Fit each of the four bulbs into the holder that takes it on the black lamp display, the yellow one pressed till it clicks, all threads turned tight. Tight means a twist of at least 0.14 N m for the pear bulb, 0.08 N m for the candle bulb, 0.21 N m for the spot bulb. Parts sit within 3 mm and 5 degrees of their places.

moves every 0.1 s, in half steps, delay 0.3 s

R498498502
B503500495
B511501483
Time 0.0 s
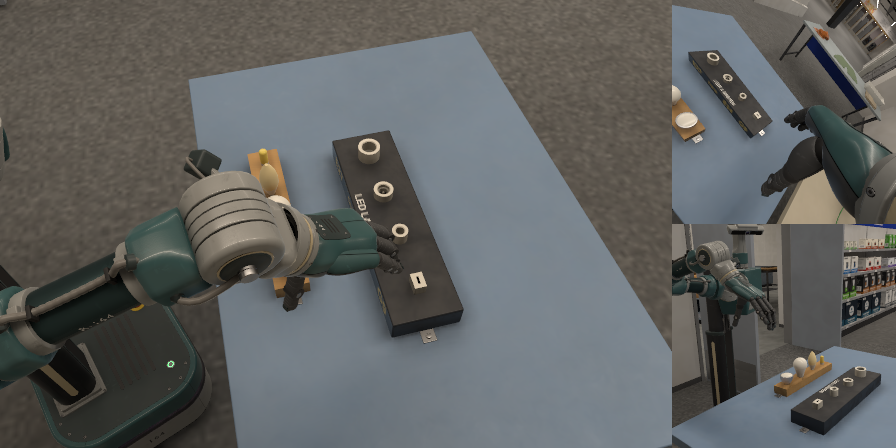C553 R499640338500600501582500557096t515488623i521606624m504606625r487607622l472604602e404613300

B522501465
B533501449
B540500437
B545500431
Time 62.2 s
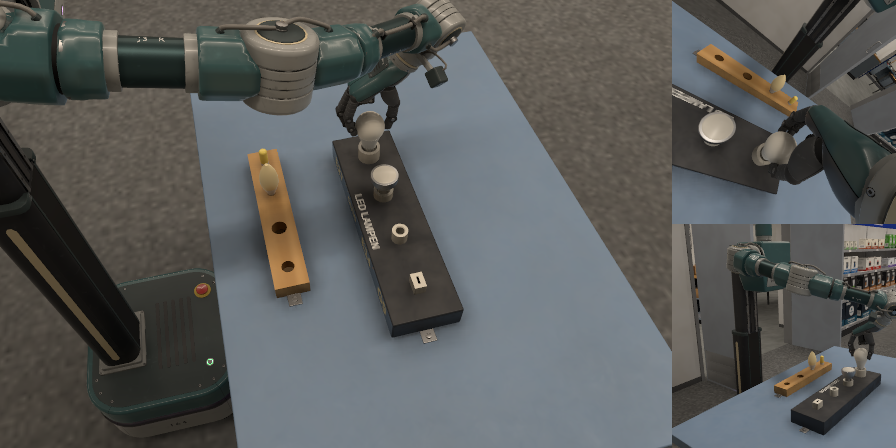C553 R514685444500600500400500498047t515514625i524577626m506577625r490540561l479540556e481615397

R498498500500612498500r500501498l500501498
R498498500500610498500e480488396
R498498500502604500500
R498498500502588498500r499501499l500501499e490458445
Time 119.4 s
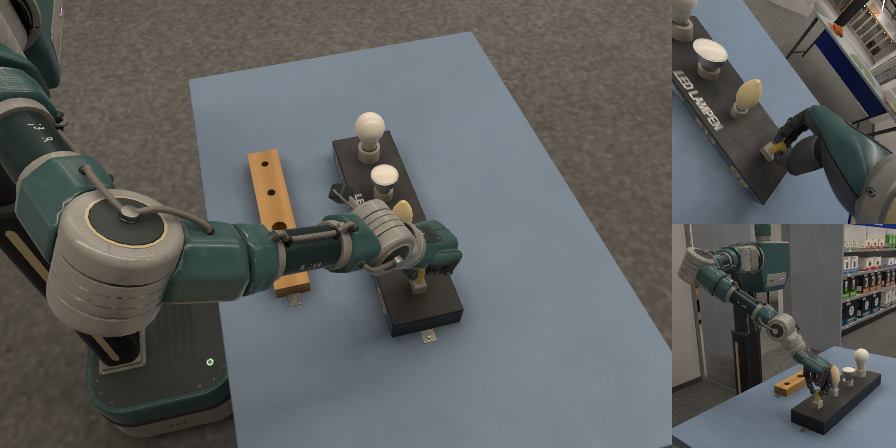C553 R532691371500600500581500559011t514534624i524560626m505560626r490543556l478542551e452600319

R437398487m501510500l500499503e427480456
R431422487t500495500i500505500r500500504
R437448487r500500502l501499503
R454472493r500500502l501499503
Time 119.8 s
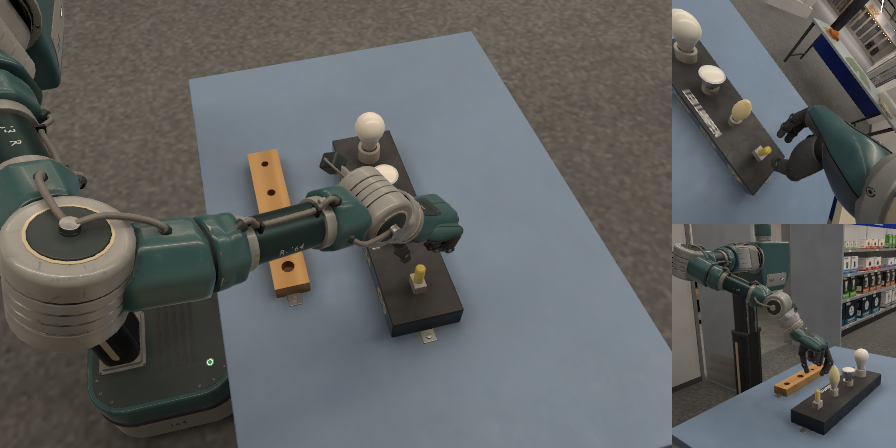C553 R530675370501600500581500559031t515524624i524570626m506570625r490542559l478541553e444595313

R474486498
Rr500500502l500500502
R496498502
Rr500499501
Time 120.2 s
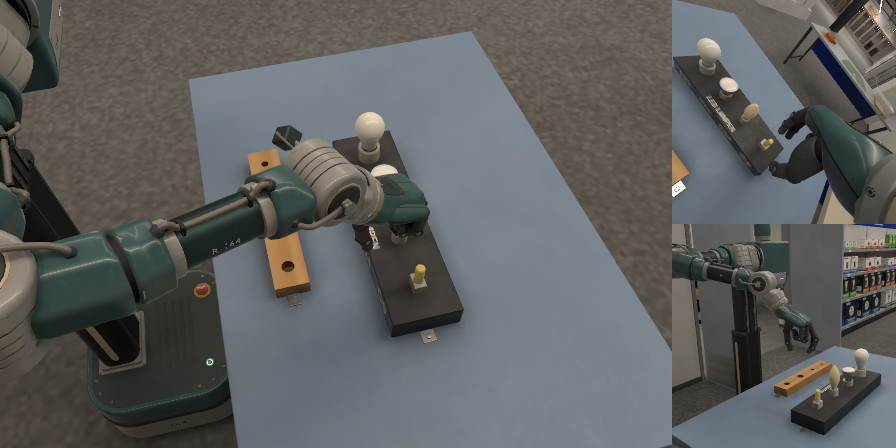C553 R516661367501600500581499559045t515517625i524577626m506577626r490541564l479539557e430596306

hold
hold
hold
hold
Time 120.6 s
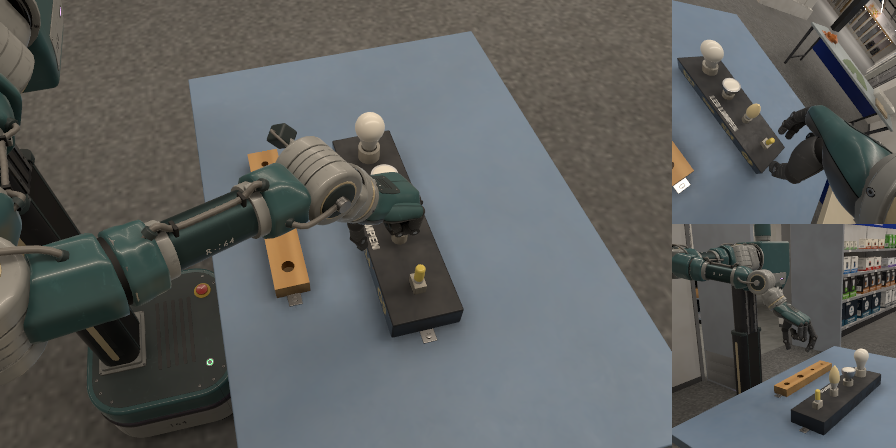C553 R515660367500600500581500559045t515517625i524577626m506577626r490541566l479539560e429596306

hold
hold
hold
hold
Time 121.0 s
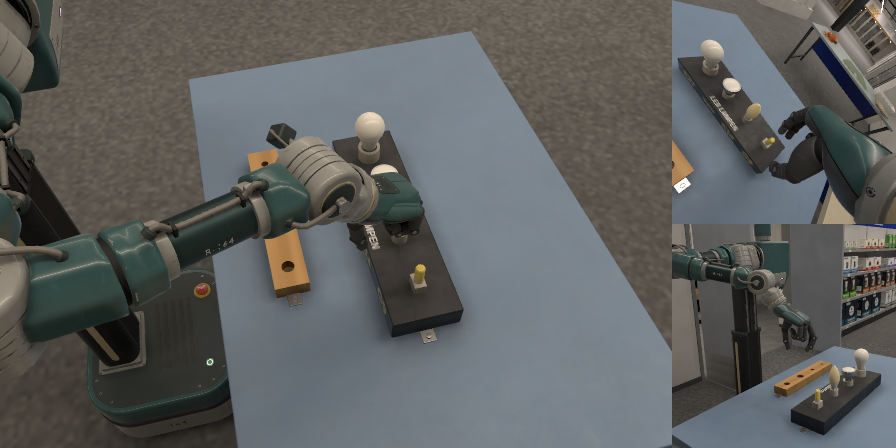C553 R515660367500600500581500559045t515517625i524577626m506577626r490540566l479539560e429596306

hold
hold
hold
hold
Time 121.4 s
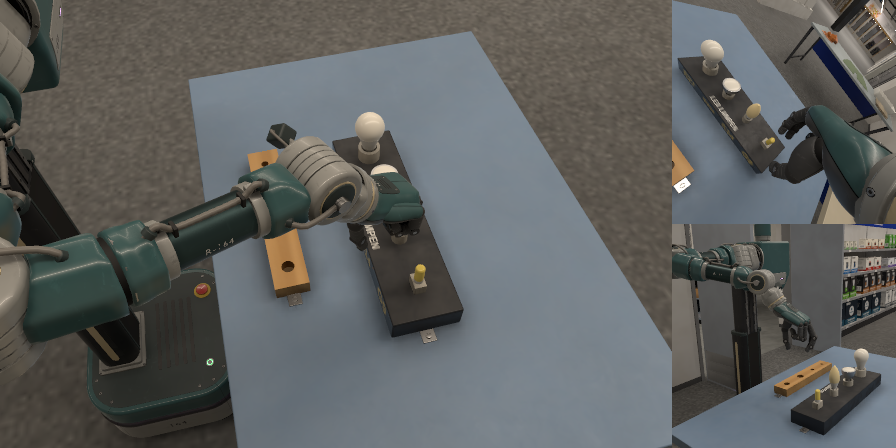C553 R515660367500600500581500559045t515517625i524577626m506577626r490540566l479539560e429596306

done
